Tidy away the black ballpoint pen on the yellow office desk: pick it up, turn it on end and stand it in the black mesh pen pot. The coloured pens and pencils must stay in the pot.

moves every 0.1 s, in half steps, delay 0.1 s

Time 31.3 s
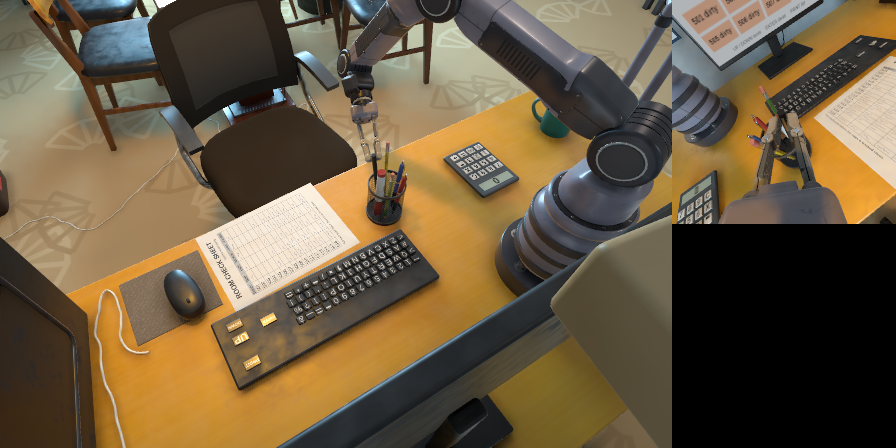C553 R514656412516542411401512488008

R502524500
R502514500
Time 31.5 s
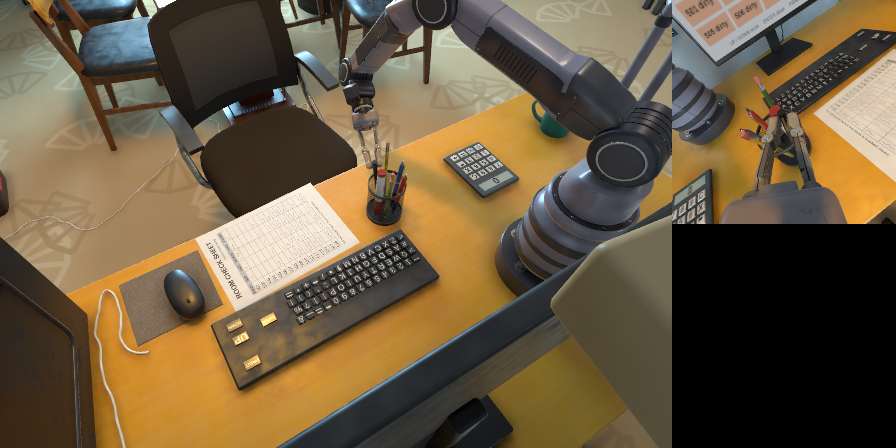C553 R514660412516542411401512488008

hold
R500502500
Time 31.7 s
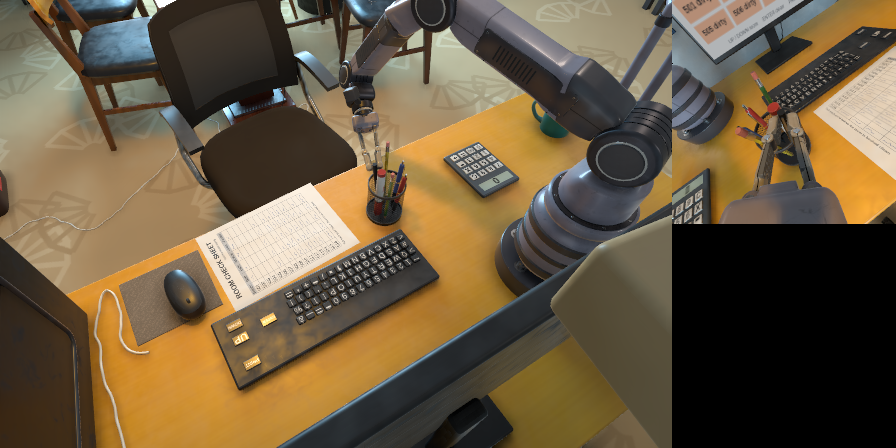C553 R514661412516542411401512488008

hold
hold
R500500500500500500514
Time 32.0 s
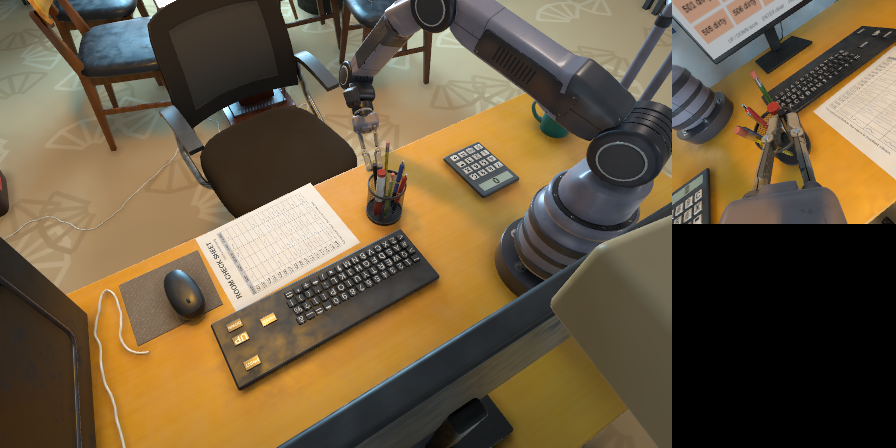C553 R514662412516542411401512488008

R500500500500500500508
hold
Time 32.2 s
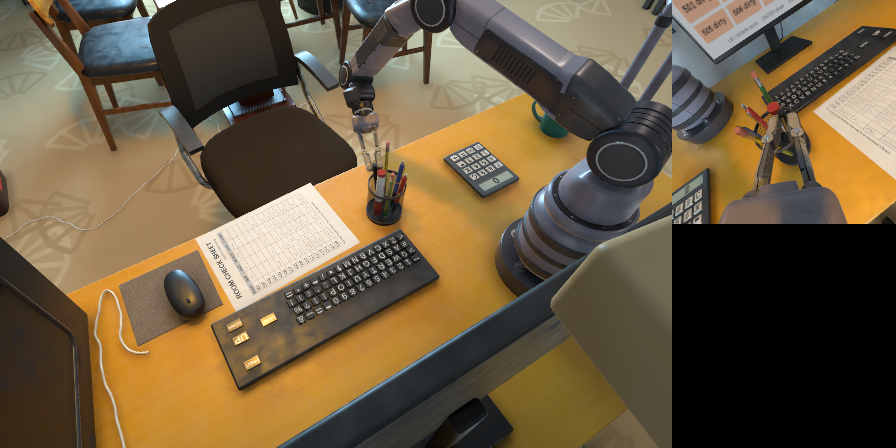C553 R514662412516542411401512488010

hold
R500496502
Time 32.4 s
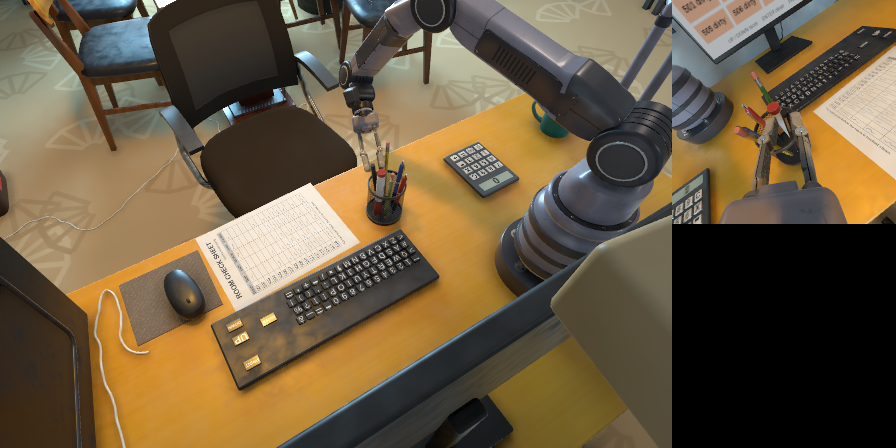C553 R514662412516542411401512488017

R497484512
R494468524
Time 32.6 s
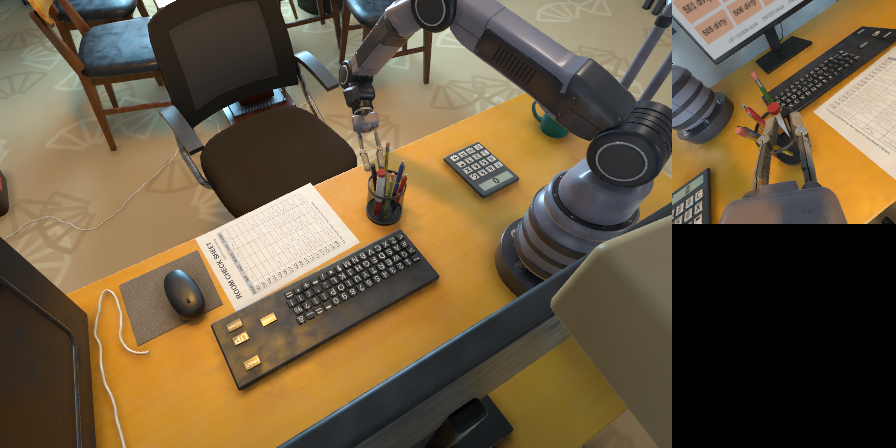C553 R514661413516542411401512488017

R489440539
R484416551500500500540
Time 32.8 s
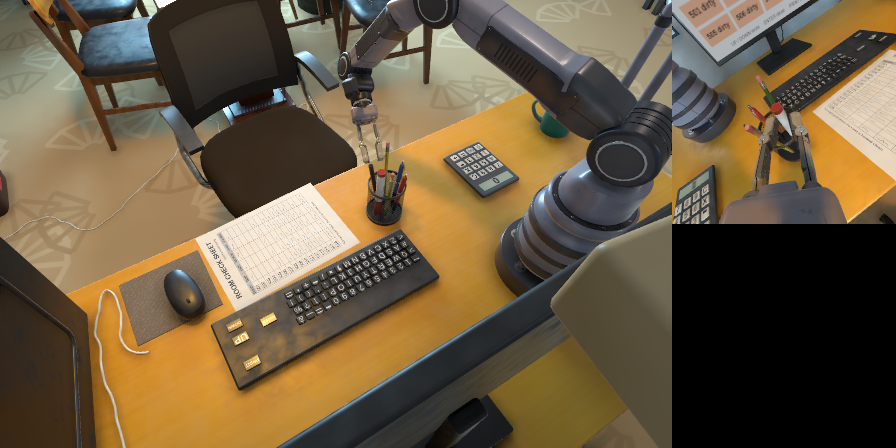C553 R513656416516542411401512488017

R486406551500500502540
R488408545500500502540
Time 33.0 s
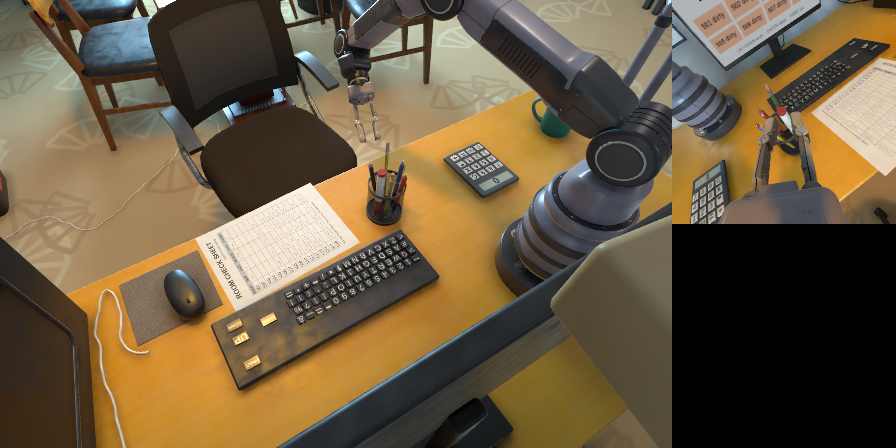C553 R511646422516542411401512488020

R490428531498500500540
R494452520498500498539
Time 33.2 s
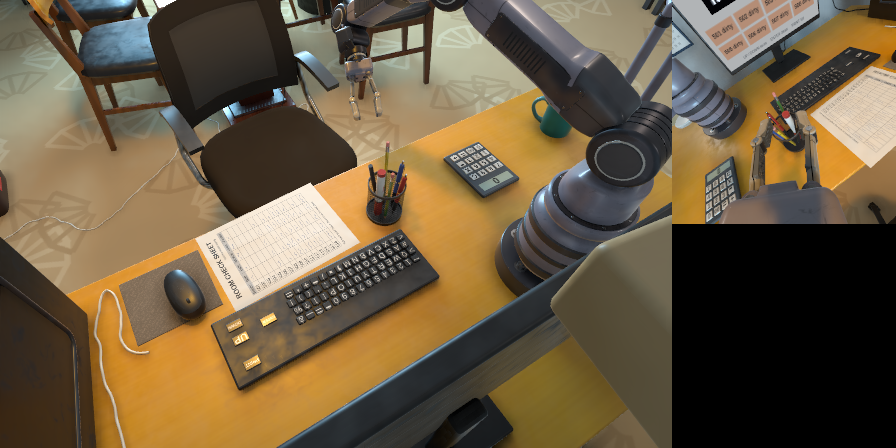C553 R510636427515543411401511488035

R497478510
R500494502500500500500
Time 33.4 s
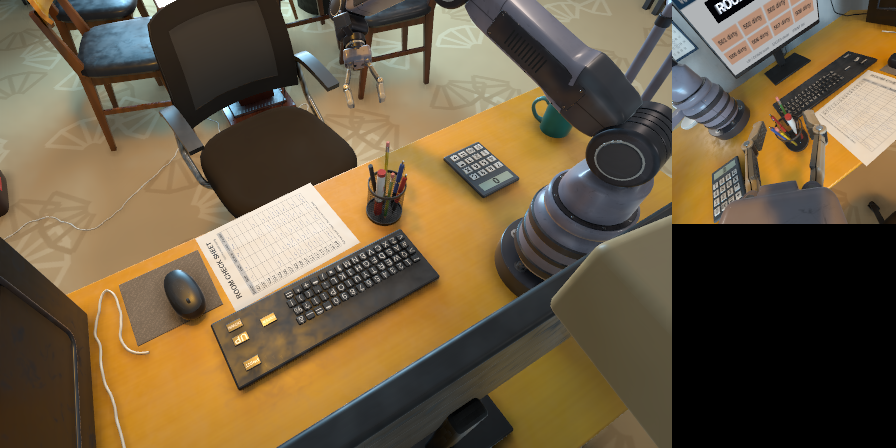C553 R510632428516542411401512488053

hold
hold
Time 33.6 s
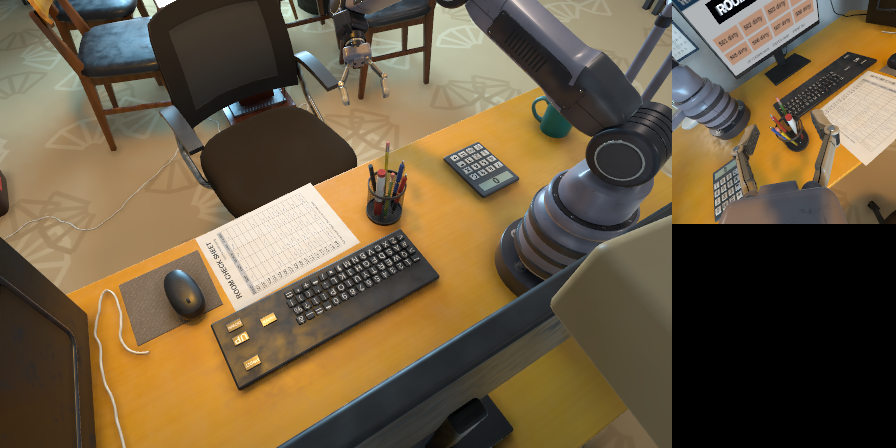C553 R510632428516542411401512488070

hold
hold
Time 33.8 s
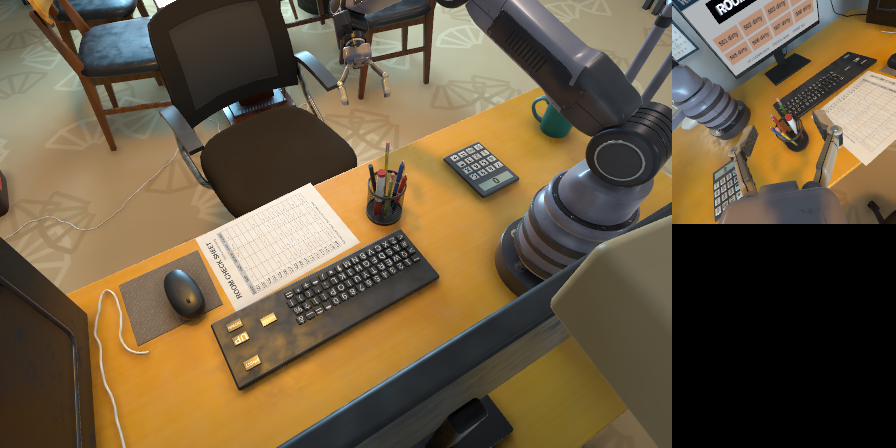C553 R510632428516542411401512488070

hold
hold
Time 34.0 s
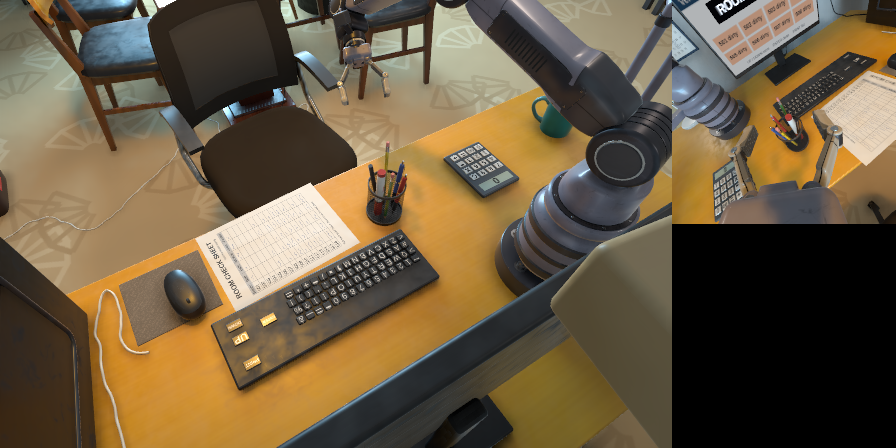C553 R510632428516542411401512488070

hold
hold
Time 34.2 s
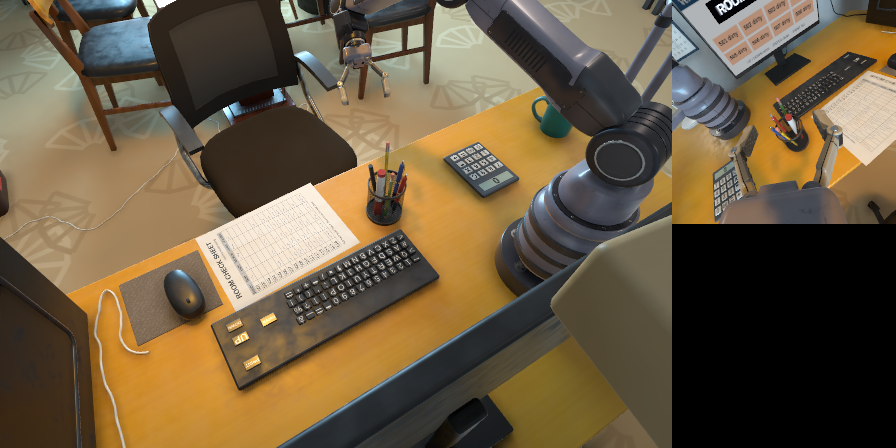C553 R510632428516542411401512488070

hold
hold
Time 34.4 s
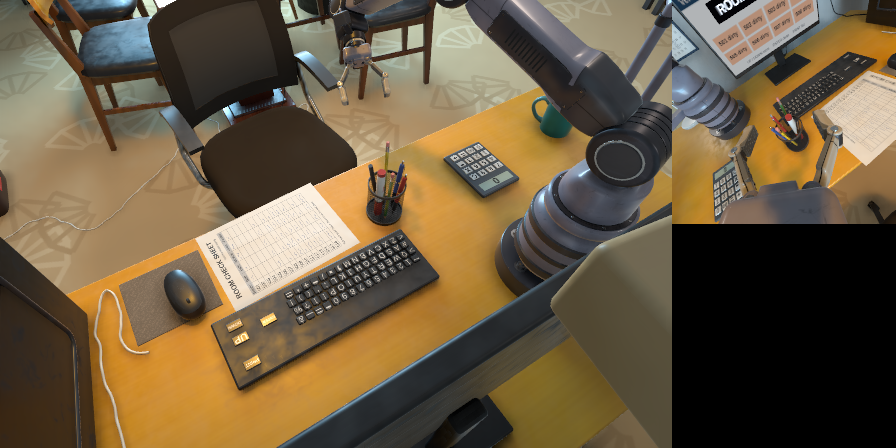C553 R510632428516542411401512488070

done
